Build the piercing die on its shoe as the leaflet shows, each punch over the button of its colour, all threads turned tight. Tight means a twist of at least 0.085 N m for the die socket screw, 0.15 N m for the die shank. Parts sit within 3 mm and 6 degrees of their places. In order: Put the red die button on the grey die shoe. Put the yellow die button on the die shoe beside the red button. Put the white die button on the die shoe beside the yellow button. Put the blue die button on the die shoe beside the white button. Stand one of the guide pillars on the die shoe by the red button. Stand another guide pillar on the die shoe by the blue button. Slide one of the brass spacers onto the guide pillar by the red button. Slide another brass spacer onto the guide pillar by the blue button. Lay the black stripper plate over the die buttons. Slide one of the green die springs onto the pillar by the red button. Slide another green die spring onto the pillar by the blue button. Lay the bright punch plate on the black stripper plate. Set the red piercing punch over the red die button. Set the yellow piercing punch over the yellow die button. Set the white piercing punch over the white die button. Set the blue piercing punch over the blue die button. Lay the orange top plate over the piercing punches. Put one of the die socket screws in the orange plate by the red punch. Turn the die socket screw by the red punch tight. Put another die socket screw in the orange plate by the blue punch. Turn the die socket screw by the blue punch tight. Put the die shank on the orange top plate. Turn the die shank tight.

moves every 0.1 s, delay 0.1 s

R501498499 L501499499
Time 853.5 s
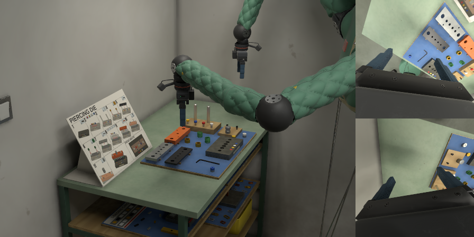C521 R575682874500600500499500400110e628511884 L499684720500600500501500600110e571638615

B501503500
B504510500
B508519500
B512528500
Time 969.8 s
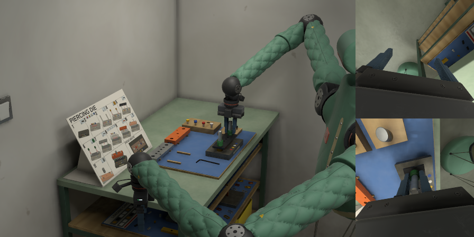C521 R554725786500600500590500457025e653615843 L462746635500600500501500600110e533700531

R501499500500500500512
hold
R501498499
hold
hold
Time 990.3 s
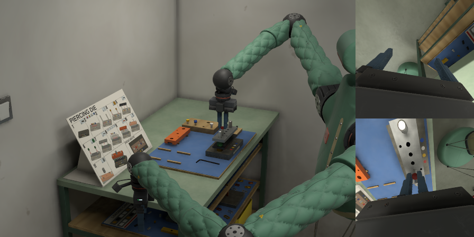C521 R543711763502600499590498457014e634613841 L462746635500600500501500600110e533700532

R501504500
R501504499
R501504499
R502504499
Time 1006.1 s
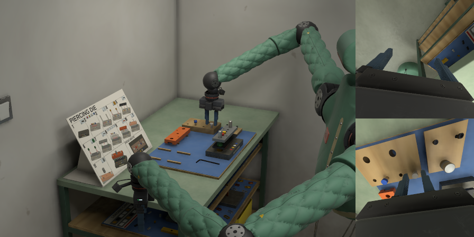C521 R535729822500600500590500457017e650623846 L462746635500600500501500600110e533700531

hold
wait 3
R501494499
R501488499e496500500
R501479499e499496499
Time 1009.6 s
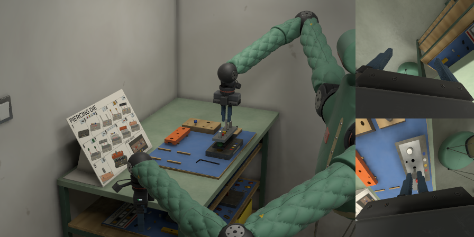C521 R548706773500600500590500457014e647610841 L462746635500600500501500600110e533700532

R502501499502500503500
R502502499502500504500
R502503499
R502504499
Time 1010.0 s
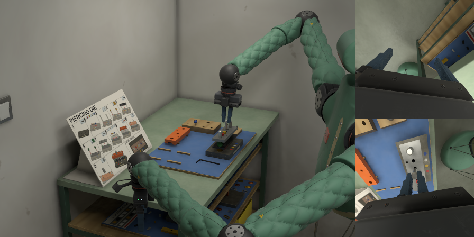C521 R548708773496600502590504457014e648610841 L462746635500600500501500600110e533700532

R501504499
R501504499
R501504499
R502504499
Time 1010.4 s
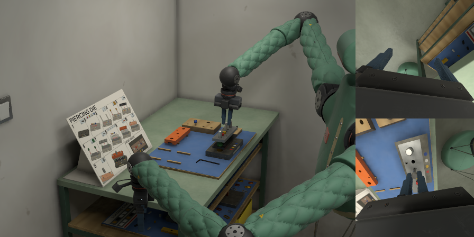C521 R548710773496600502590504457014e647611841 L462746636500600500501500600110e533700532

R502504500
R501504500
R501504499
R502504499
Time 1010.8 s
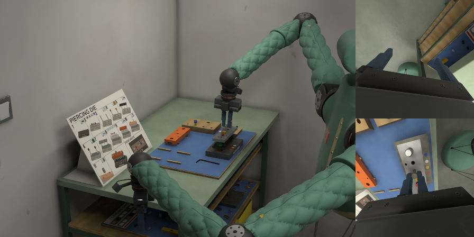C521 R548713773497600502590504457014e646613842 L462746635500600500501500600110e533700532

R502503499
R501503499
R501504499
R501504499
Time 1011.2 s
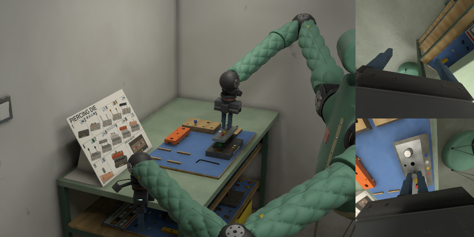C521 R548715773497600502590504457014e645614842 L462746636500600500501500600110e533700532

R501504499
R501504499
R502504499
R502502499
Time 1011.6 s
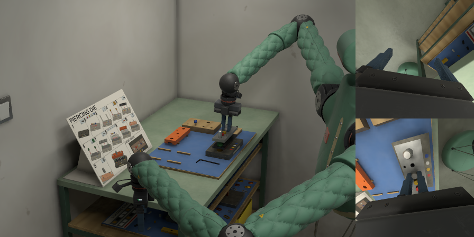C521 R548718773497600502590504457014e644615843 L462746636500600500501500600110e533700532

hold
hold
R501499499500500500512
hold
hold
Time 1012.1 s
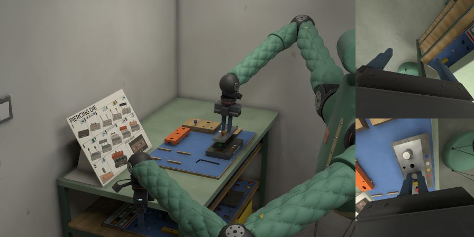C521 R548718773496600502590504457026e644615843 L462746635500600500501500600110e533700531

hold
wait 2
R501493500
R501488501
R497482507
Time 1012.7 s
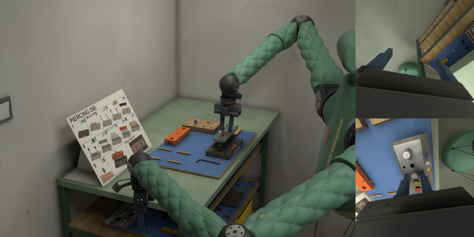C521 R548717773497600502590504457027e645614843 L462746636500600500501500600110e533700532

R493480515500500500500
R485486528e501500500
R479497538500500499503e496507503
R476504543e492513505
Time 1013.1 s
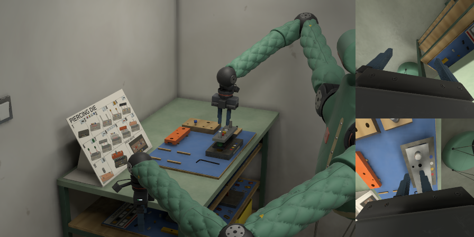C521 R543711782497600502590504457027e647613842 L462746635500600500501500600110e533700532

R476506544500500499500e490516506
R475505545e489518507
R475504546500500500500e487521507
R476504544500500500500e485523507
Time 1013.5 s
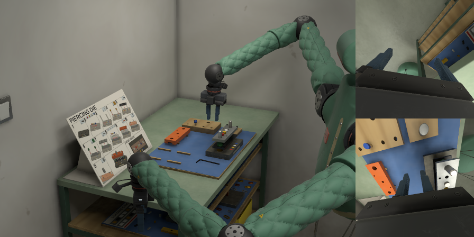C521 R532714802498600501590502457030e645619844 L462746636500600500501500600110e533700531

R475504545500500500500e484524507
R475505545500500499503e482525507
R476506544e480525506
R481510536e480521504
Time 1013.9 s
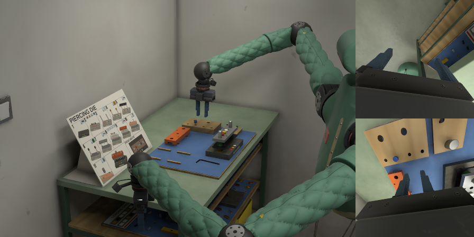C521 R521717821500600500590500457033e640627847 L462746635500600500501500600110e533700531

R487514526
R494513513
R499510504
R502504499
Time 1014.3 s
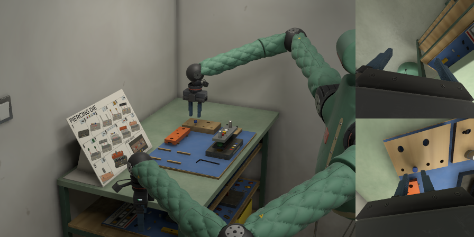C521 R516723831500600500590500457033e637632848 L462746636500600500501500600110e533700531

R503501499500500500500
hold
hold
hold
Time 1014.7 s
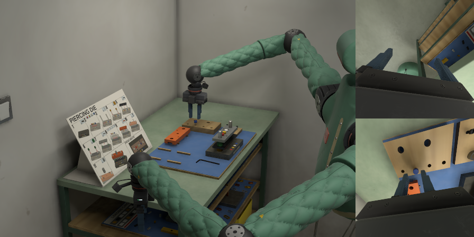C521 R516724831500600500590500457033e637633848 L462746635500600500501500600110e533700531

hold
R502497499
R503500499
R505505500
R505509500
R504509500
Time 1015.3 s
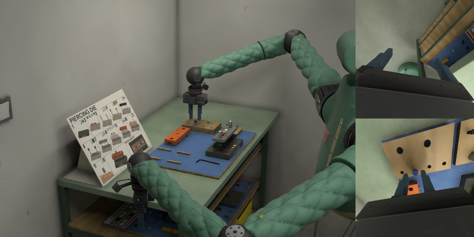C521 R516727831500600500590500457033e637634848 L462746635500600500501500600110e533700531

R503507499
R503502499
hold
hold
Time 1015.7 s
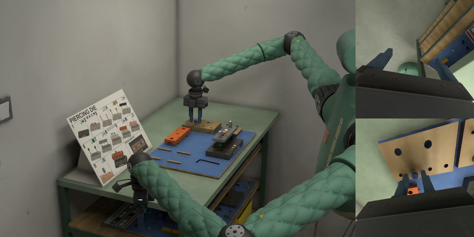C521 R517729831500600500590500457033e637635848 L462746636500600500501500600110e533700531

hold
R502498500500500500468
hold
hold
hold
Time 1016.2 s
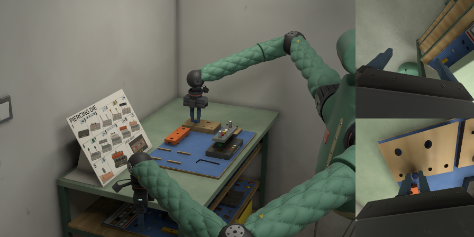C521 R517729831500600500590500457015e637635848 L462746635500600500501500600110e533700531

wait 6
R503497499
hold
R503497500
R503497500
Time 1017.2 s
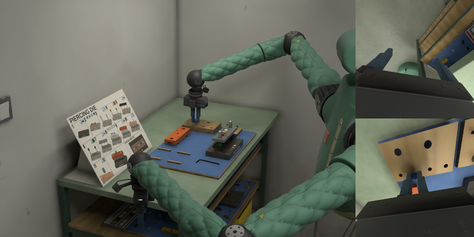C521 R517729831500600500590500457015e637635848 L462746635500600500501500600110e533700531

hold
R503496499
R503492499
R503486499
R503475499e496489497
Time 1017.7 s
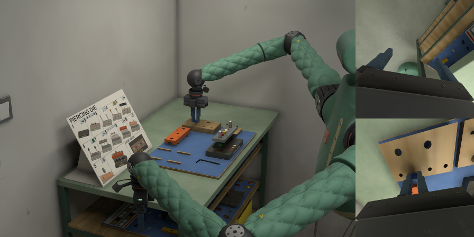C521 R517728831500600500590500457015e638634848 L462746636500600500501500600110e533700531

R505466497
R511459486
R518461475
R524470465e508478494
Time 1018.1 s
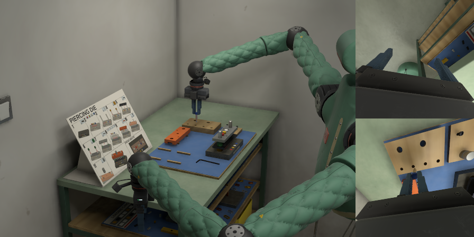C521 R519714828500600500590500457014e643626846 L462746635500600500501500600110e534700531

R529478458
R531483456
R531483455
R531483455e508484494
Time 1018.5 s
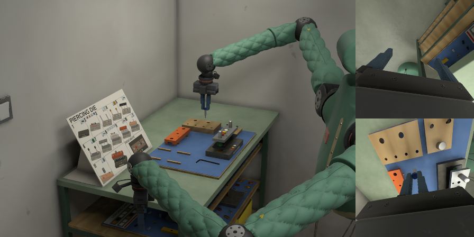C521 R529706813500600500590500457014e648617844 L462746635500600500501500600110e534700531

R531483454e507484494
R531483455e506486494
R530484456e504489495
R528489459
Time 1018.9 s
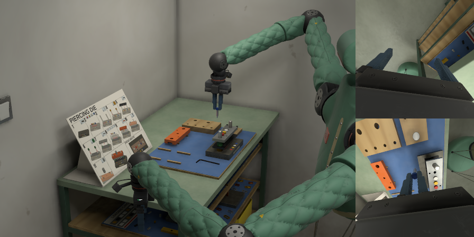C521 R543699792500600500590500457014e656606839 L462746635500600500501500600110e533700532

R523496466
R515511478
R508522488
R504522495
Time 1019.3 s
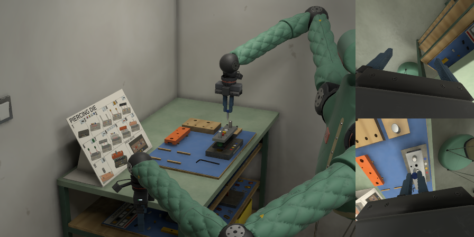C521 R551700779500600500590500457014e655607839 L462746635500600500501500600110e533700532

R501513498
R501505499
hold
R502498499
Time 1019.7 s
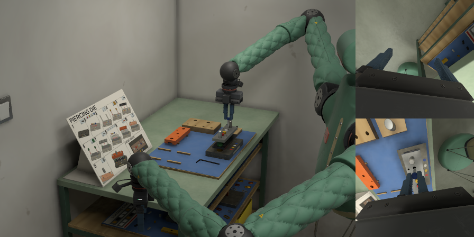C521 R551706779500600500590500457014e654608840 L462746636500600500501500600110e533700532

hold
hold
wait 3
R501499499
hold
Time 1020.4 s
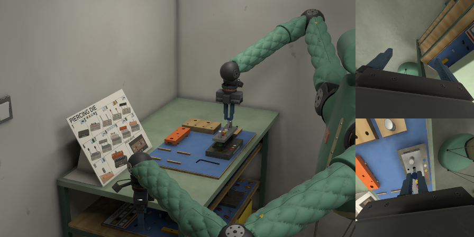C521 R551706779500600500590500457014e654608840 L462746635500600500501500600110e533700532

hold
hold
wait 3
R501499500500500501500
R500501500500500502500
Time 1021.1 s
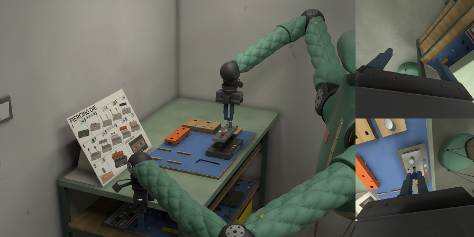C521 R551706779500600500590500457014e654608840 L462746635500600500501500600110e533700532

R501503500
R501503499
R501504499
R501504499
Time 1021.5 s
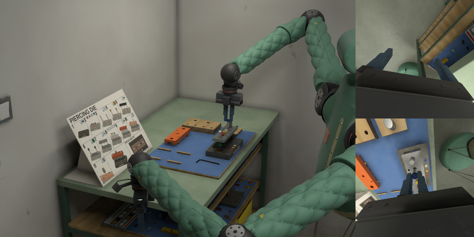C521 R551709779498600500590501457014e654609840 L462746635500600500501500600110e533700532

R502504499
R502503499e492504502
R501504500
R501504500
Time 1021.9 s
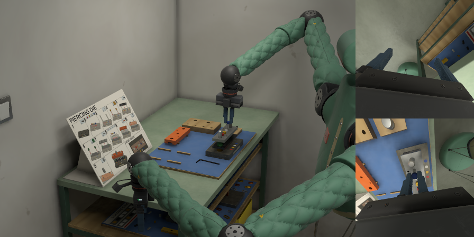C521 R551711779499600500590501457014e653610841 L462746635500600500501500600110e533700532

R501504499
R501503499
R501504499
R502504499
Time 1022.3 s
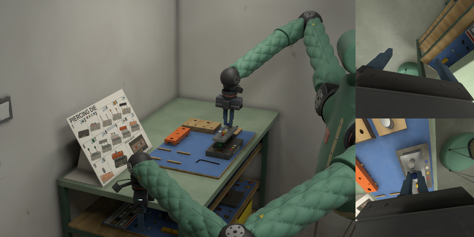C521 R551713779499600500590501457014e652611841 L462746635500600500501500600110e533700532

R502504500
R501503500
R501503499
R501504499
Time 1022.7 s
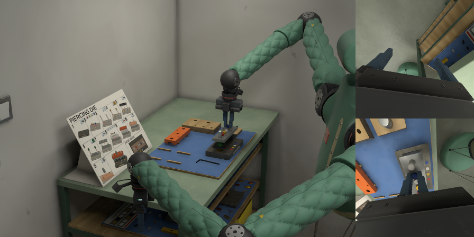C521 R551716779499600500590501457014e651612842 L462746635500600500501500600110e533700532

R501504499
R501503499
R502502499
hold
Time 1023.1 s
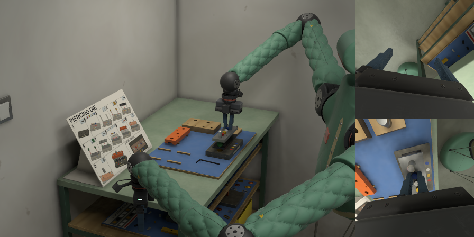C521 R551718779499600500590501457014e650613842 L462746636500600500501500600110e533700532

hold
hold
R501498500500500501512
hold
hold
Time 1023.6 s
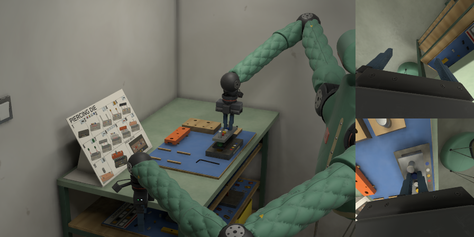C521 R551718779498600500590502457023e651613842 L462746635500600500501500600110e533700532

hold
R501499499
hold
hold
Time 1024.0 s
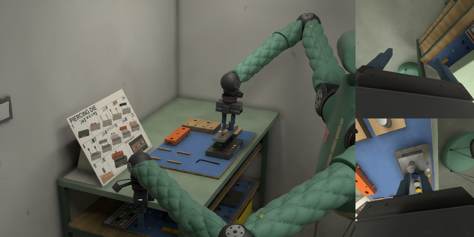C521 R551718779498600500590502457026e650613842 L462746636500600500501500600110e533700532

hold
R501493499
R500488500
R494483502
R487481505501500500509
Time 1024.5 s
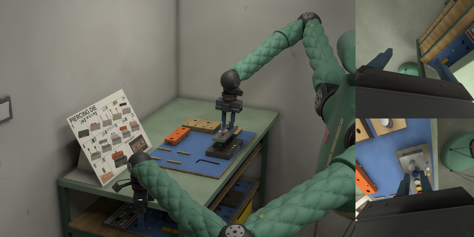C521 R550714779498600500590502457026e651612842 L462746635500600500501500600110e533700532

R475490511e478516506
R465501515500500499517e468523508
R464507515e468532510
R468506513e474545513
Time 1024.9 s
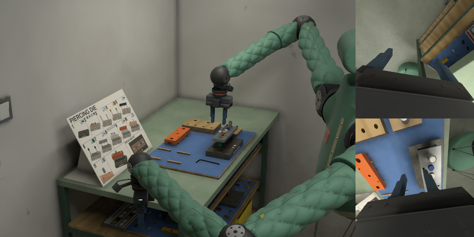C521 R536713785499600500590501457043e642619844 L462747635500600500501500600110e533700532

R470505513500500501509
R470505514e467492494
R467506514e458461482
R463506514501500500508e453464480
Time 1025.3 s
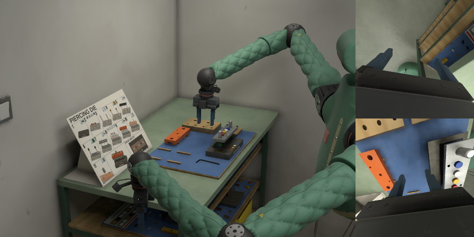C521 R524716791499600500590501457052e636626846 L462746636500600500501500600110e533700531

R459508516e453482484
R456510519500500500508e452491485
R455510520e451493484
R461511516500500500504
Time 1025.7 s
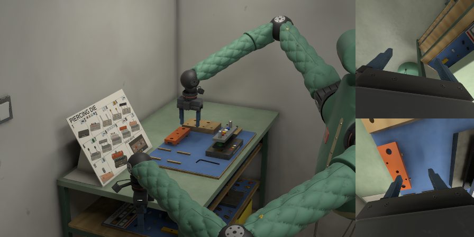C521 R504721800500600500590500457068e614615838 L462747636500600500501500600110e533700532

R471513511
R482515507
R492513503
R498507500
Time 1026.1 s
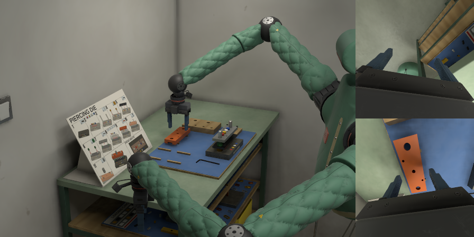C521 R495728804501600500590499457072e604616835 L462746635500600500501500600110e534700531

R501502499
hold
hold
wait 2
R502501500
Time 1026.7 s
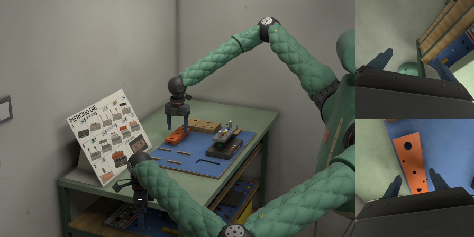C521 R494729803500600500590500457072e604616835 L462746635500600500501500600110e534700531

R502505500
R501511500
R501513500
R502512499
